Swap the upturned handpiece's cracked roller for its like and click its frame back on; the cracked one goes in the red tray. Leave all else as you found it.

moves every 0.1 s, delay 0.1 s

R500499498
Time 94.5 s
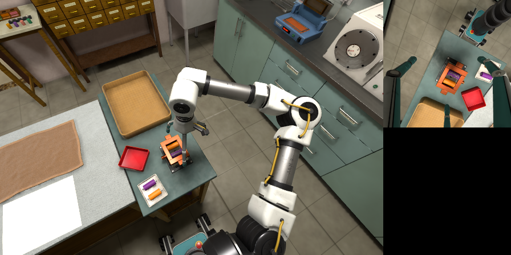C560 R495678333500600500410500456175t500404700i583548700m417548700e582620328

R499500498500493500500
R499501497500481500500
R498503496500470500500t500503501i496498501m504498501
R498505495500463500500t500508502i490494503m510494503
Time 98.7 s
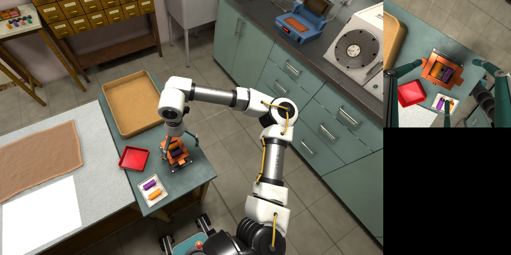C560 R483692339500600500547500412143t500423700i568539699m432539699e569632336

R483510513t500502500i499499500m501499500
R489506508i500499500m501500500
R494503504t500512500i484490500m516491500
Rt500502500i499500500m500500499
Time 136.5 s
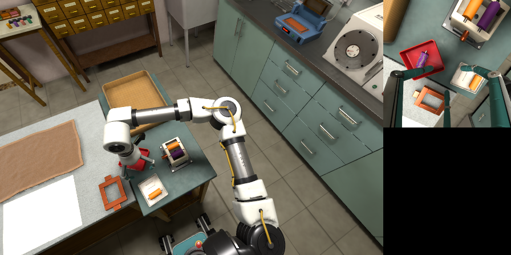C560 R439704312500600500548500412084t500452700i542524699m458524700e521633335

R443510474t500485500i514507500m487508500
R447509476t500484500i515508500m485509500
R453508478t500488500i511506500m489507500
R460507481i506504500
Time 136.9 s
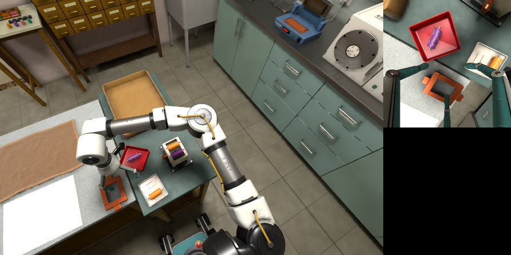C560 R422707305500600500548500412115t500436700i555532700m445532700e507634330

R468506484
R476504488
R483502492
R490501495
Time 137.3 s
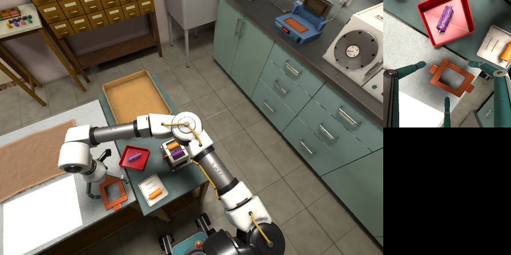C560 R410709300500600500548500412128t500429700i561535700m439536700e496636323

hold
hold
hold
hold
hold
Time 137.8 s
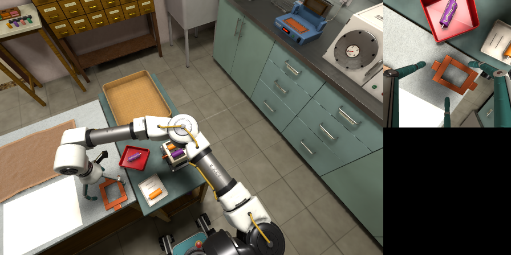C560 R408710299499600500548500412128t500429700i561535700m439536700e495637323

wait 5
R499503498500500499500
R499508498
R499516498500501499500
R500521498
R500521498
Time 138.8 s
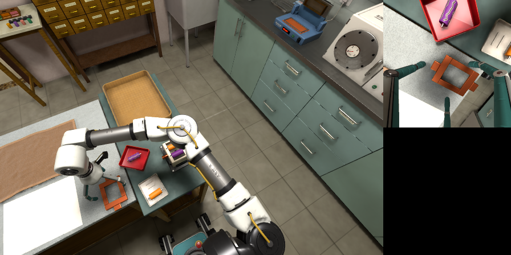C560 R408713299500600500547500412128t500429700i561535700m439536700e494639323

R500519498
R500514499
R500510499
hold
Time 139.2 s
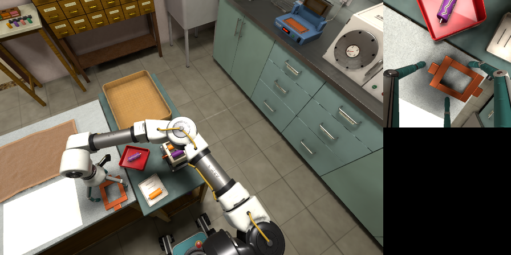C560 R408719299500600500547500412128t500429700i561535700m439536700e494642323

hold
hold
Rt500502500i498499500m501499500
Rt500507500i493496500m506496500
Rt500511500i490494500m509495500
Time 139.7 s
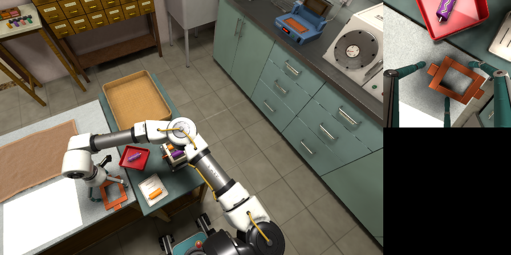C560 R408720299500600500547500412126t500431700i560535700m440535700e494642323

Rt500511500i490494500m509495500
Rt500501500i497498500m502499500
Rt500502500i493496500m507496500
Rt500507500i487493500m513493500
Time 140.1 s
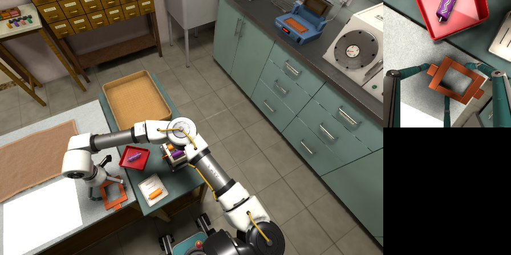C560 R408720299500600500547500412110t500439700i553530700m446531700e494642323

Rt500509500i485493500m514492500
hold
Rm514494500
hold
Rm515495500
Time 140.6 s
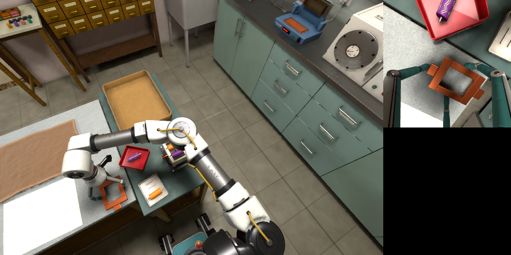C560 R408720299500600500547500412106t500442700i552528700m446529700e494642323

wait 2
R500495499
R500489499
R500478499
R503469500
R511467506
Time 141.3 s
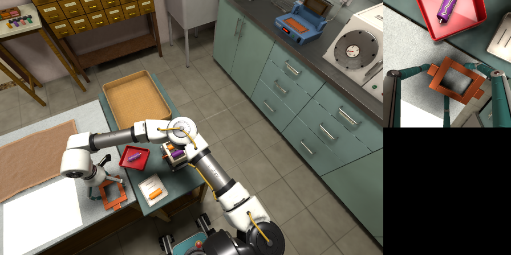C560 R409716299500600500547500412106t500442700i552528700m447529700e494639323

R522471514i485495500m515496500
R535478523
R545482529
R552485533m515495500e553491525
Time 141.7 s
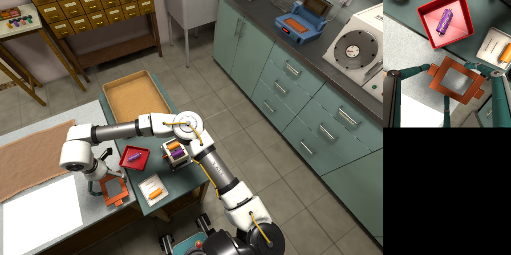C560 R416707304500600500547500412106t500443700i552529700m447530700e505635329

R555486535
R555486536i484496500
R555486536
R554486535
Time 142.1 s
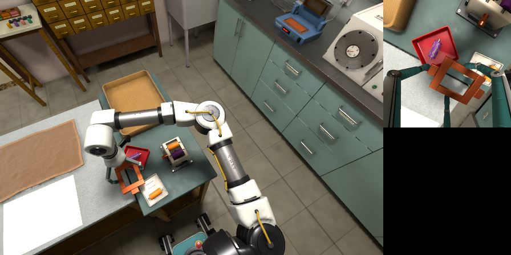C560 R434703316500600500547500412106t500443700i552529700m447530700e523632336

R554487535t500505500m516495500
R554488535i484495499
R554489535
R553492534m516496500
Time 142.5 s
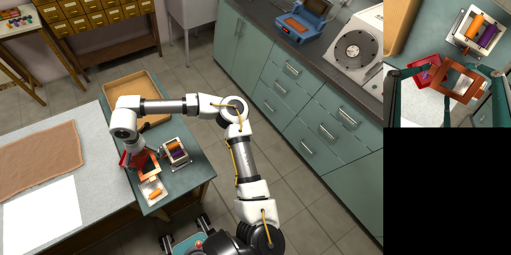C560 R452699328500600500547500412106t500443700i552529700m447530700e542632339

R551494533
R545496529e545502499
R539497526
R532498520t500504500
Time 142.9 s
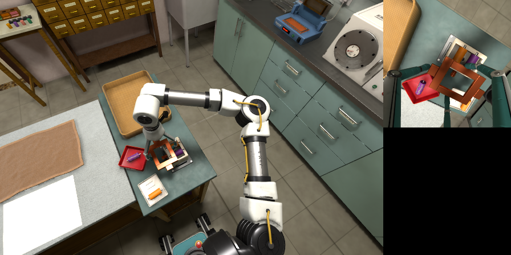C560 R466698338500600500547500412106t500443700i552529700m447531700e555633339

R525499516
R518500510m517495500
R511501506
hold
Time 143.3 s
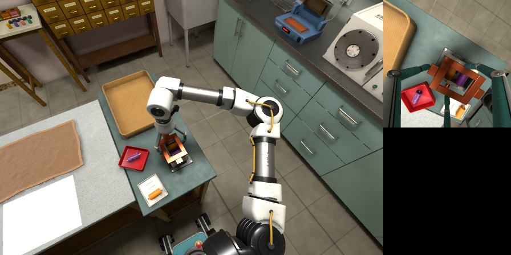C560 R476697344500600500547500412106t500443700i552529700m447531700e564634338

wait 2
Ri483496500
hold
Rm517496500
Ri483496499
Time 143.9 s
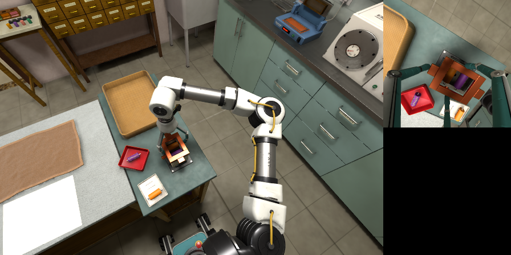C560 R477698345500600500547500412106t500443700i552530700m447531700e565634338

Rt500503500
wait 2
R500503499
R500506499
R500510498501500500500
R500510498
R500510498
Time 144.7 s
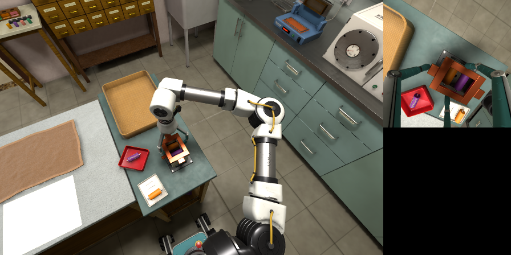C560 R477701345500600500547500412106t500443700i552530700m447531700e565635338

R500509499
R499508499
R499507499i484497499m517496499
hold
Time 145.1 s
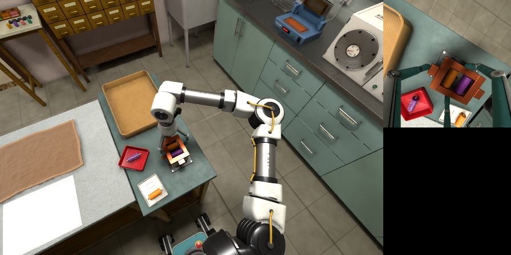C560 R477704345500600501547500412106t500443700i552530700m447531700e565637338

hold
Ri483496500
hold
Rt500502500
Ri483497500
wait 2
Rt500501500i491498500m508498500
Rt500499500i500499500m500500501
Ri501500500m499500500
Rt500498500i501501500m499501500
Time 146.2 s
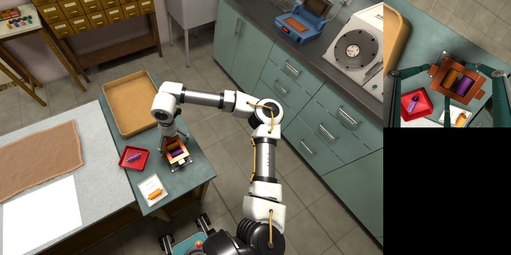C560 R477705345500600500547500412108t500442700i553530699m446532700e565637339

Rt500498500i502502500m499501500
Rt500497500i502502500m498502500
Rt500493500i504503500m496503500
Ri503502500m497502500
Rm499500500
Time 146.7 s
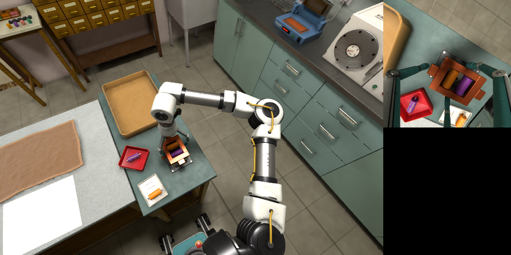C560 R477705345500600501547500412116t500438700i556532699m443533700e565637339

Rt500498500
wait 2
R500496498
R500492498
R500488498
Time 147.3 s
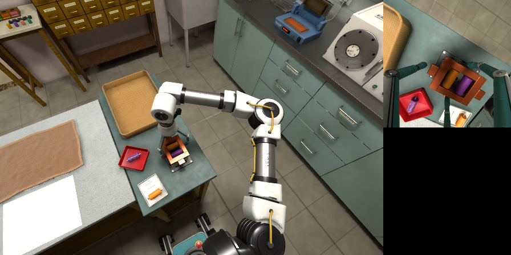C560 R477704345500600501547500412121t500433700i558533699m442534700e565637338

R500484497
R501485495t500504500i495498500m504498500
R503489491
R506493488500499500500t500509500i491495500m508495500
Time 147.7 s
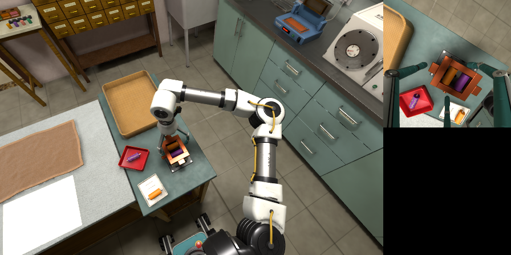C560 R478700344500600501547501412114t500436700i554532699m445532700e566635338

R507496485t500511500i490494500m510494500
R507498486t500511500i490494500m510494500
R505499487t500503500i499499500m502499500
R503499491t500505500i494496500m506496500
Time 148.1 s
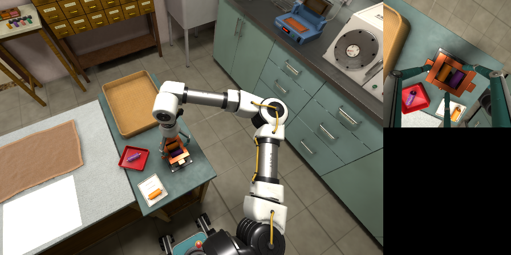C560 R480699340500600501548501412091t500448700i544526699m455526700e568635338

Rt500502500i498499500m502499500
Rt500505500i496498500m504498500
Ri496498500m504498500
Rt500508499i490494499m510494499
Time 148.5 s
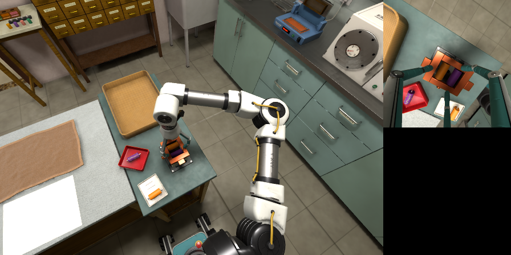C560 R480699339500600501548501412082t500452700i540524699m459524700e568635338

Rt500502500i499499500m501499500
Rt500499500i503502500
hold
hold
